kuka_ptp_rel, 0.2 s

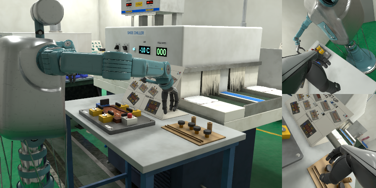R joints 104 73 -105 101 83 -45 12, 532 -370 96, 0 1 -100, 95 32 0, 45, tips 15 17 124, 24 76 125, 7 77 125. L joints 88 90 -76 122 127 -80 -71, 315 321 153, 0 0 -100, 18 98 0, 64, tips 15 -7 124, 21 -87 126, 4 -86 125. Torso joints 291. Base. Camera -230 -1279 442, 54 81 -23, 83 -55 1

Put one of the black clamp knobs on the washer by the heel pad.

R: PTP_REL {A1 -1.35, A2 -3.92, A3 0.46, A4 -8.31, A5 -3.98, A6 -0.32, A7 8.82}
R: GRIP(44.9)
L: GRIP(64.6)
